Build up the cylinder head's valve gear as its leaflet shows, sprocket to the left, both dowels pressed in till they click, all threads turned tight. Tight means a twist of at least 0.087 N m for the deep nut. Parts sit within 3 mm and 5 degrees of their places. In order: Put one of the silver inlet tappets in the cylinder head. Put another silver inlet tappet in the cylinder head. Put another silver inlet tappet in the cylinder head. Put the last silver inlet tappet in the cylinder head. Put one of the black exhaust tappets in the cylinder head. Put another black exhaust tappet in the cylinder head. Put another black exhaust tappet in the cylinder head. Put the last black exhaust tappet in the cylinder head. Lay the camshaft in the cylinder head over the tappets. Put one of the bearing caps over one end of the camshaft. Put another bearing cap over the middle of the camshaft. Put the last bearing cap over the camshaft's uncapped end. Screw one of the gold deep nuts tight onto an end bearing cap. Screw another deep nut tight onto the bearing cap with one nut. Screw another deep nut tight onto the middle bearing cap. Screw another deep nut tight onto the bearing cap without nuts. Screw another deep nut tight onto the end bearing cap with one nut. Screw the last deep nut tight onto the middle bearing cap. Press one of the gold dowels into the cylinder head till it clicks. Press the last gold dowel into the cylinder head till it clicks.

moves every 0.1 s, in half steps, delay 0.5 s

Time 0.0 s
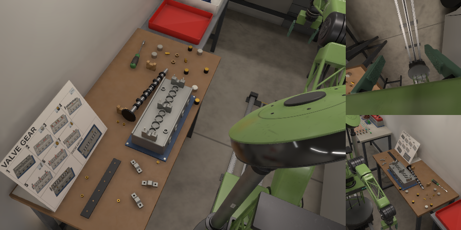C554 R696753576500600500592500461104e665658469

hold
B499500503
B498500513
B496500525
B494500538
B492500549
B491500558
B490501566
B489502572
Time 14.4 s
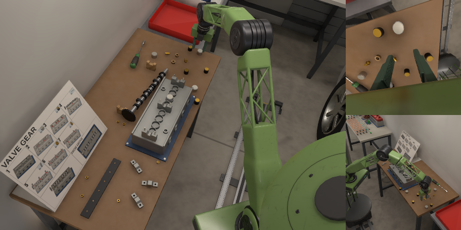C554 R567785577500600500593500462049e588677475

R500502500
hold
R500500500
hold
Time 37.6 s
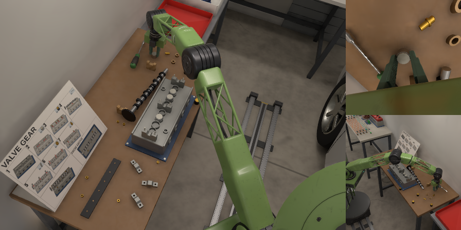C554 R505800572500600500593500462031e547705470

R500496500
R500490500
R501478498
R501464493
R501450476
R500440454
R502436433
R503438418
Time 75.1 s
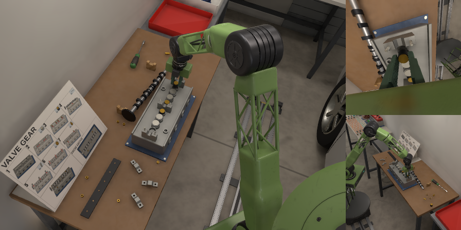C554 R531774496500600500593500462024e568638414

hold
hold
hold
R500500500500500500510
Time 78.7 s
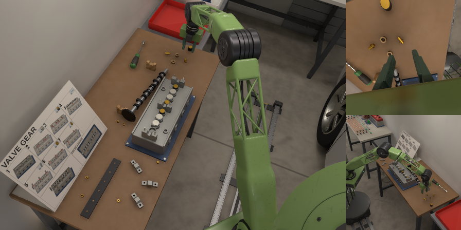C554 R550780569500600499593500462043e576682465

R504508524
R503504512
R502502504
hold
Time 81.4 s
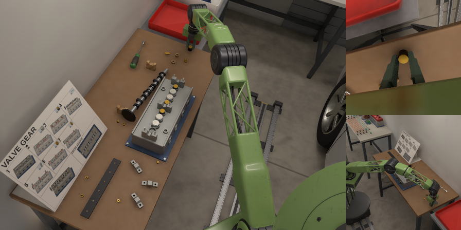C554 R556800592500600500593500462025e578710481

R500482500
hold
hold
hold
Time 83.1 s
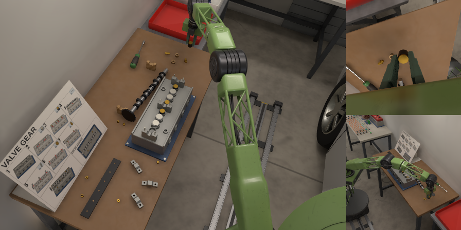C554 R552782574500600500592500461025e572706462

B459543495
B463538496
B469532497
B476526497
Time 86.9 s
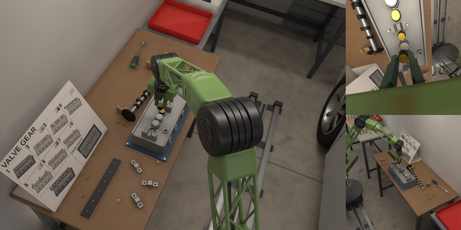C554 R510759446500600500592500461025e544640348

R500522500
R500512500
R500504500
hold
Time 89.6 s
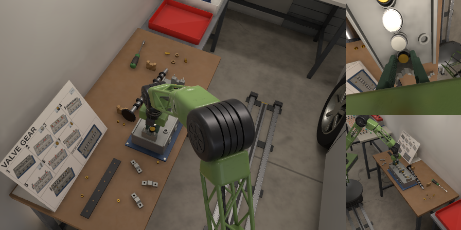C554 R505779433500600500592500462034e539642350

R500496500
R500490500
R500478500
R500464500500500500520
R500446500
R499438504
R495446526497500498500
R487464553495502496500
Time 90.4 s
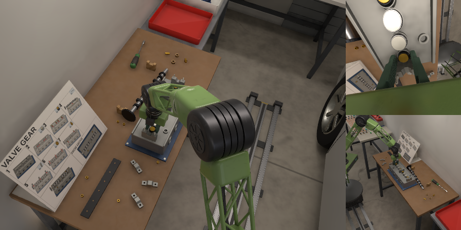C554 R505777433500600500592500462034e540642349

R479496575493504492500
R478518587493504492500
R476534596493506492500
R477536598492506491500
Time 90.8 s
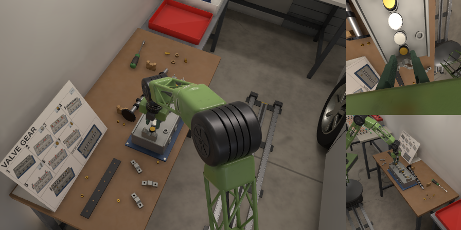C554 R505765434500600500592500462034e541639346

R473538600492504491500
R473540600493504492500
R476540596493504492500
R477544588493504492500
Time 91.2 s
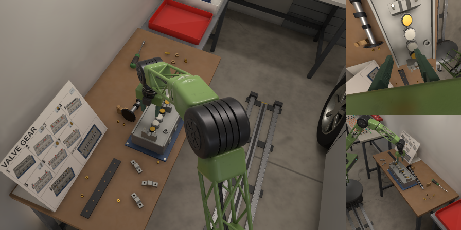C554 R501765451505600495591493459054e536652361

R479556575494504495500
R485566559495504496500
R491564538
R495552519
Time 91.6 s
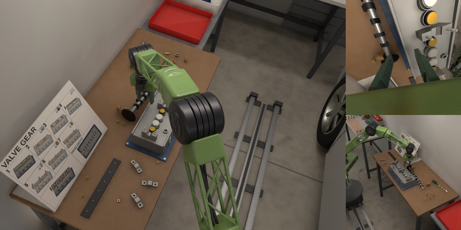C554 R495772472511599489589485457054e528674381

R498530506501500498500
R499520502
hold
hold
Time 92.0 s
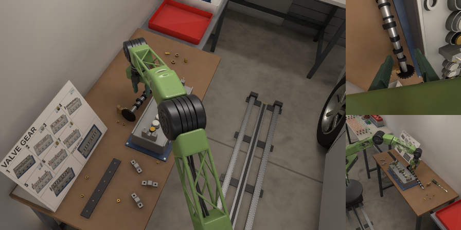C554 R491784487514598483587480455054e523695394

hold
hold
hold
R501510498
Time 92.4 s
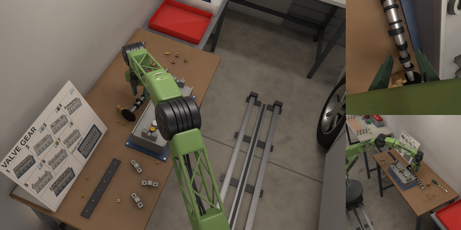C554 R491791488515597484587479455054e522697395

R505522496
R506530495
R506532495
R504530495
R502524497
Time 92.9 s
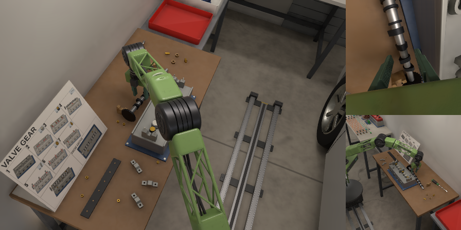C554 R491791488515598484587479455054e522697395

R502512497
R501504498
hold
R500500500500500500460
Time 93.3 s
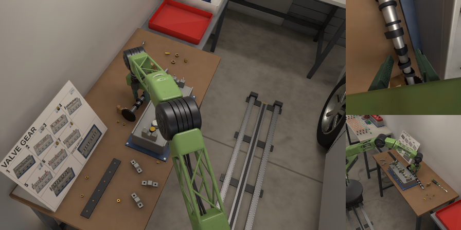C554 R492797487515597484587479455054e523698396

R500500500500500500460
R500500500500500500460
R500500500500500500461
hold
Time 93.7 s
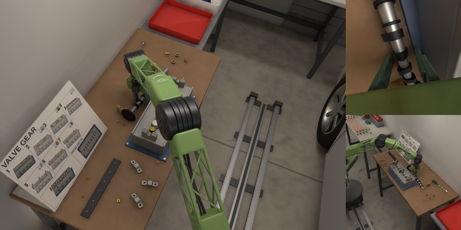C554 R492800487515598484587479455054e523698396

hold
hold
hold
R500500503507496498500
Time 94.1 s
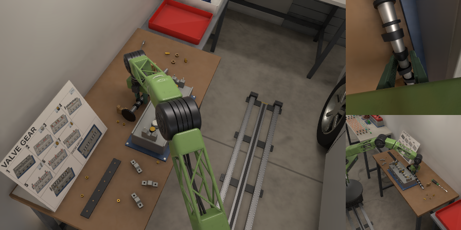C554 R492800487515597484587479455022e523698396

R502500504514492495500
R502498504516488492500
R502498504516488492500
R500494503511490496500
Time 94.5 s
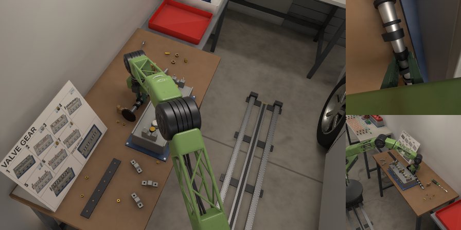C554 R492800487515597484587479455022e523698396

R500490500504492498500
R500486500
R500482500
R499470502
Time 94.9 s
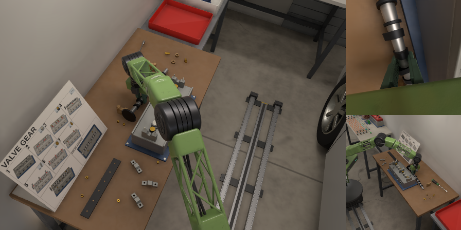C554 R493800487520598493587479456022e521694392

R499456502
R500436503
R502408501
R502396494508500499500
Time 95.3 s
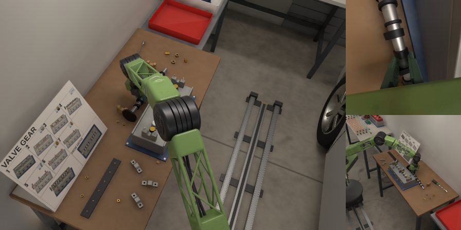C554 R493799487521598496589479459022e521692392

R506394482510498503500
R514404465512498507500
R521410450516500512500
R527416440518500516500
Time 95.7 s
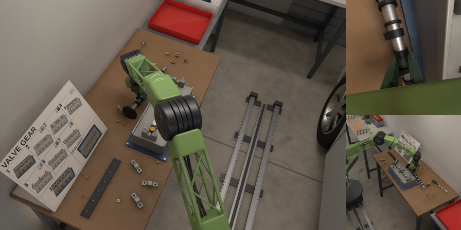C554 R493791487520598494589480460022e522689390

R529420434519498518500
R531428428519498518500
R533434422520498520500
R534448420520498523500
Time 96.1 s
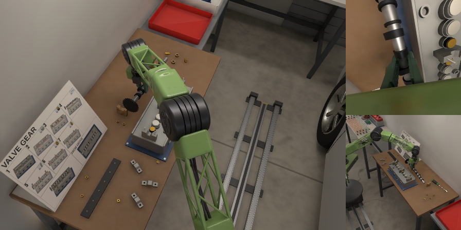C554 R495770480513599500591488460022e529671378

R535466419520498523500
R531490428518498519500
R525508441513498515500
R517520462510500510500
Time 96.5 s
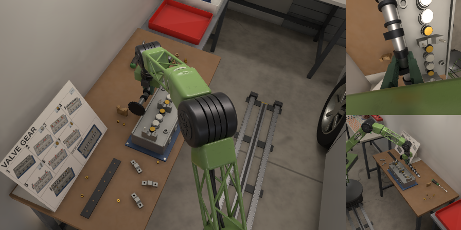C554 R501759467499600510592505462022e540648358

R510522480
R506514492507500501500
R503504500
R503492500
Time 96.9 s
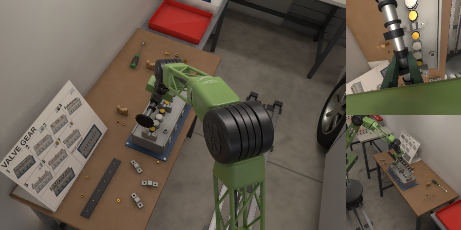C554 R507756451482596521591525467022e550635343

hold
hold
hold
hold
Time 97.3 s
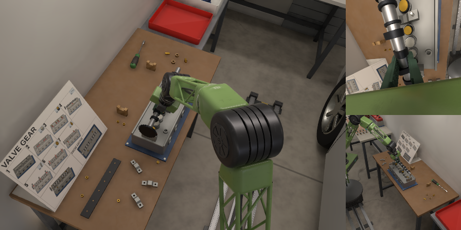C554 R509762447477595522590529467022e551635343

hold
hold
hold
R503500500506504499500
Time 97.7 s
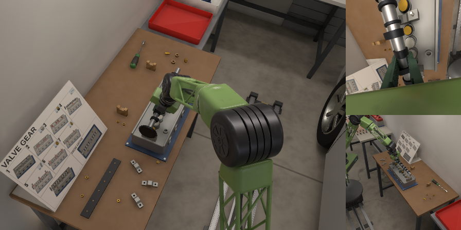C554 R509762447477595522590529467022e551635343

R503510500506506499500
R503516500506504499500
R503516500506502499500
R503516500
R503516500
R502512497
R503508500
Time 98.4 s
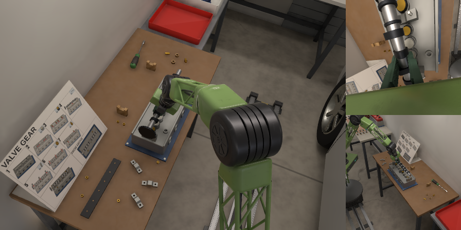C554 R509765447478595523589530464022e551636344

R503504500
R503504500
R501502498
R502500501507500498500
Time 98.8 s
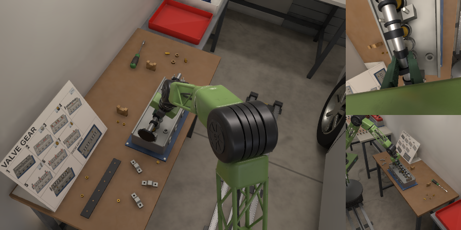C554 R509771447477595523588530464022e550638347

R501496498
hold
hold
hold
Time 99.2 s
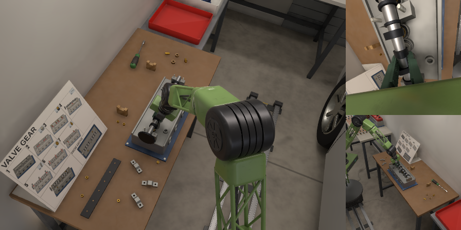C554 R509775447478595524588530464022e549639349

R500500500503500500534
R500496500
R500494500
hold
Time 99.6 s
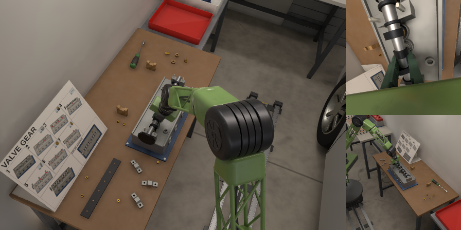C554 R509775447478595524588530464022e549639349

hold
hold
hold
hold
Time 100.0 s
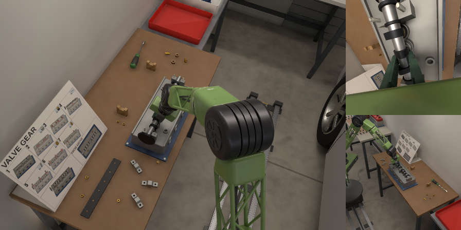C554 R509774447478594524588530464041e549639348

R500496500
R500492500
R500480500
R500470500
R500458500
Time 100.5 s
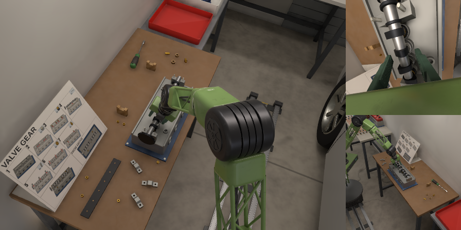C554 R509775447478594525588530464056e549639348

R498454499500498500476
R494460485497490498500
R487470467495480496500
R477478449493468492500
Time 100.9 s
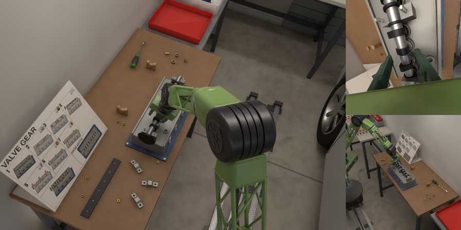C554 R509771447478594525588530464056e550637346

R472480432491458488500
R467484419490448487500
R464488409489442484500
R463494405492438481500
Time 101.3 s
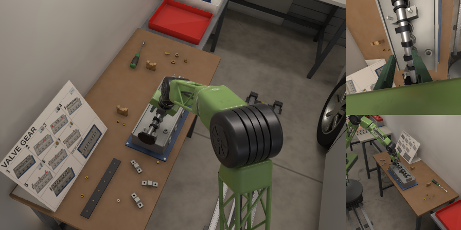C554 R507762444478595522591528470032e551634341

R463502408495438481500
R468518414496442482500
R471544424497448485500
R476572443497460488500
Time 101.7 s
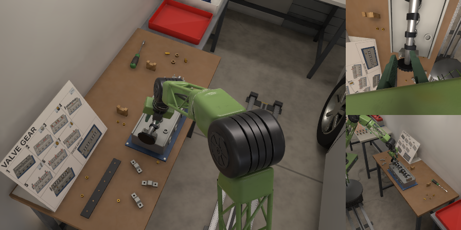C554 R501759427482598508598518505032e547631334

R484590459500472490500
R488596473501480493500
R492584478501484496500
R494566485500490497500
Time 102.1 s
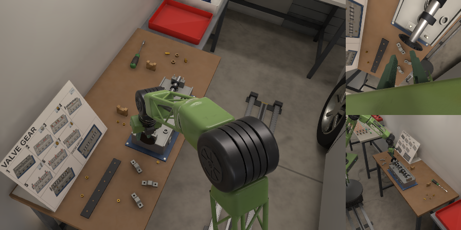C554 R493763408493600501589506546032e540629327

R497546490500494497500
R499526494
R500514497500498500500
hold
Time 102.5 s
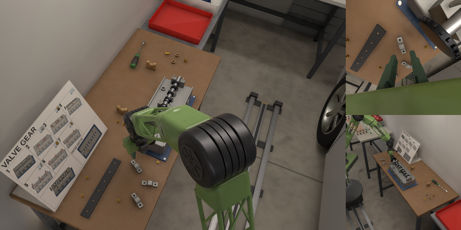C554 R491782401499600500580501561032e532635333

hold
hold
hold
hold
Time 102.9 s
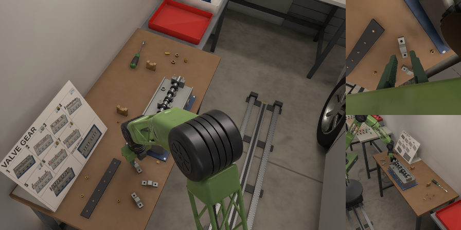C554 R490789400500600500578500563032e529637337

R500512500500502500500
R500526500
R499538502500502500500
R499542502500504500500
R499538502500504500500
R500530500500502500476
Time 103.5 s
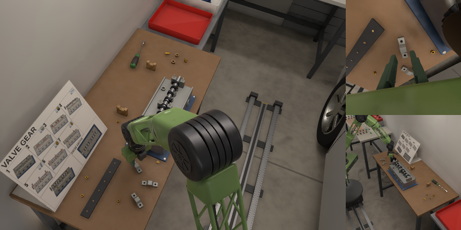C554 R490790400500600500578500563032e528638337

R501514498
R500504500
hold
hold
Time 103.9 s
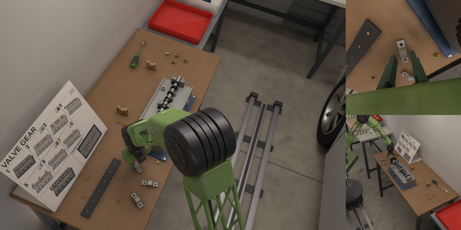C554 R490798400500600500579500561032e525642342

hold
hold
hold
R500496500
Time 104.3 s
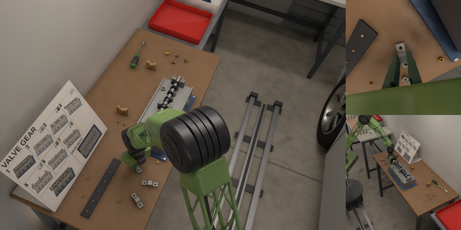C554 R490801400500600500579500561018e524643343

R500492500
R500480500
R500466500
R502446501
R502430504500498500500
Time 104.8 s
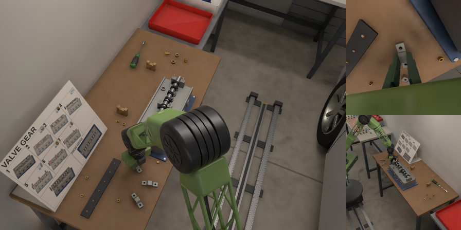C554 R490801400500600500579500561017e525643343

R504416508500494500500
R506404512500492500500
R508398516500490500500
R510400520500488500500
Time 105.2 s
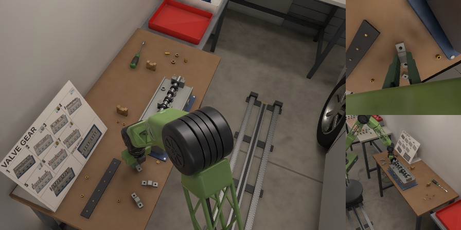C554 R490795400500600500579500561017e527639339

R514406531500482500500
R521418544500474500500
R529446561500466500500
R533478571500458500500
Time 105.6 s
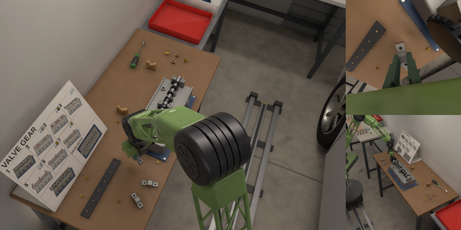C554 R491776402500600500577500564017e535632329

R533502571500458500500
R529514561501464498500
R519522540501476498500
R508528519500488500500
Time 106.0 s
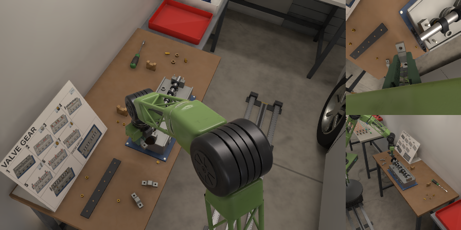C554 R495757410500600500565500576017e541629327

R504522505
R502512501
hold
hold
